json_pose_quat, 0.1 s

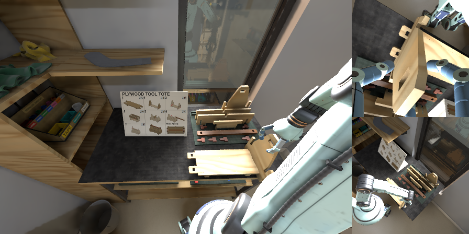R 171 -335 204, 3 8 -100, 37 93 9, 59, tips 0 -38 146, 33 19 147, -32 19 146. Base. Camera 46 180 696, 65 -25 -72, -37 -93 0
{"arm": {"position": [0.171, -0.335, 0.204], "rotation": [0.009, 0.188, 0.981, 0.043], "gripper": 0.059, "thumb": [0.000, -0.038, 0.146], "index": [0.033, 0.019, 0.147], "middle": [-0.032, 0.019, 0.146]}, "base": [0.000, 0.000, 0.000]}

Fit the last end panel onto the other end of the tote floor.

{"arm": {"position": [0.171, -0.336, 0.242], "index": [0.032, 0.019, 0.146], "middle": [-0.033, 0.019, 0.146]}}
